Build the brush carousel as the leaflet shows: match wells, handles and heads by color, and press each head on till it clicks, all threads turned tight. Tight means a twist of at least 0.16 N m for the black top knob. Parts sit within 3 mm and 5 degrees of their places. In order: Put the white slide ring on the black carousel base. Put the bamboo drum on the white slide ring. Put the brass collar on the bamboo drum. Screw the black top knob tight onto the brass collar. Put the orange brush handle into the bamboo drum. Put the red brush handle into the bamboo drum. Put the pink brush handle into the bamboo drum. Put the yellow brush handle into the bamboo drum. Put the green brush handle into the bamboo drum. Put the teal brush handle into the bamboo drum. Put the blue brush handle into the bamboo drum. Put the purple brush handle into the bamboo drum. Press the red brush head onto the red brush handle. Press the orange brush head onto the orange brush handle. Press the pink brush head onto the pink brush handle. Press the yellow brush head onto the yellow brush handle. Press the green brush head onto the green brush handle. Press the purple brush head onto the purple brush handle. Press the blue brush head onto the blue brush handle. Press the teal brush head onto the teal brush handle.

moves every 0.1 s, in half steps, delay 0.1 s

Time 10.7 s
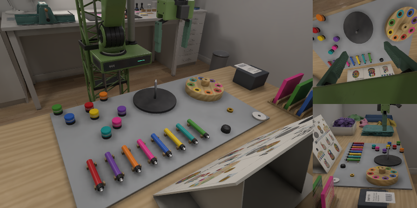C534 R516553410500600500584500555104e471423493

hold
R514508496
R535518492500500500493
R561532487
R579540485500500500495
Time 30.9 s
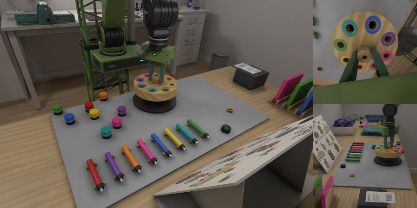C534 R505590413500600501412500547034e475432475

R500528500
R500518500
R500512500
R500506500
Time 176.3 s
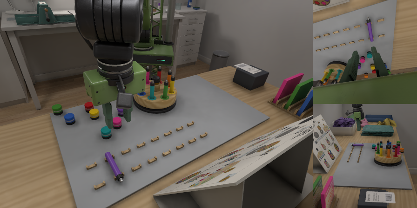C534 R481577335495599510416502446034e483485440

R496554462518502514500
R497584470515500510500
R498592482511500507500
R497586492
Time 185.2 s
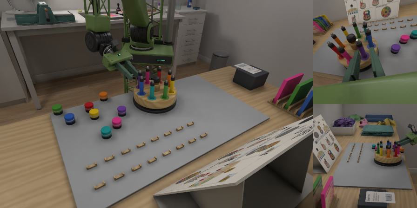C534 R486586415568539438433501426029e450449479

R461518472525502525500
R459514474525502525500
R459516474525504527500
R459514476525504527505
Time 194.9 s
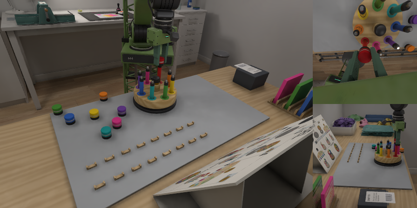C534 R509577428500600500427500432030e496429505

R500516500
R500518498
R500516500
R500510500
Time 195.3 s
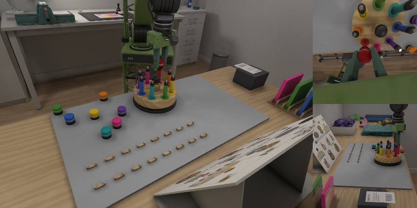C534 R509580428500600500427500432030e496430503

hold
hold
R500500500500500500510
hold
hold
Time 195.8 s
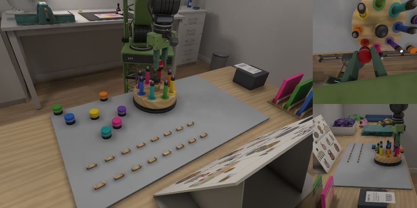C534 R509581428500600500427500432032e496430503

hold
hold
hold
R498478500
R494454499
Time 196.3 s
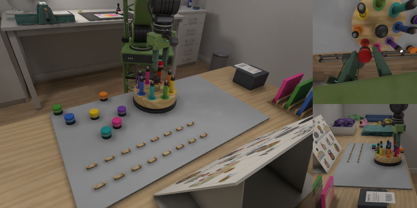C534 R509581428500600500427500432040e496430503

R469446491
R439456481500500500503
R417478475
R406500472500500500503
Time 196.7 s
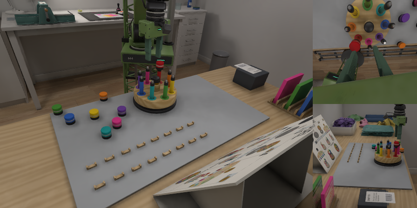C534 R499570425500600500427500432043e492427508

R406528472
R411548474
R414558473
R417562475500500502503
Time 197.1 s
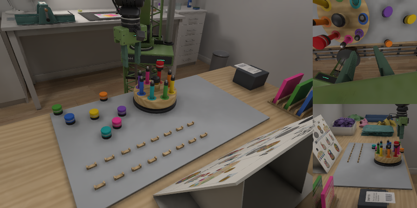C534 R479577419501600500427501432045e482430501

R419562475
R421564477
R425560478498500500500
R435556481
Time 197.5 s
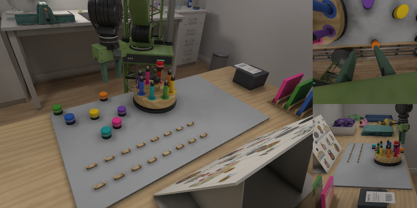C534 R461591414500600501427501432048e471438488

R458544489
R483532496
R496516500
R498508500
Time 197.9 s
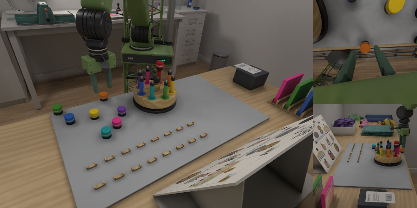C534 R453600412500600500427500432048e465444481

hold
R500502500
hold
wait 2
R500512500
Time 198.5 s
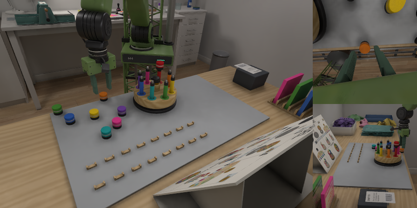C534 R453601412500600500427500432048e465445480

R500526500500500500496
R500534500
R500532500500500500494
R500530498
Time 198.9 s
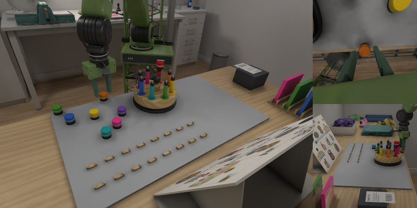C534 R453606412500600500427500432044e464448477

R500526500
R500514500
hold
hold
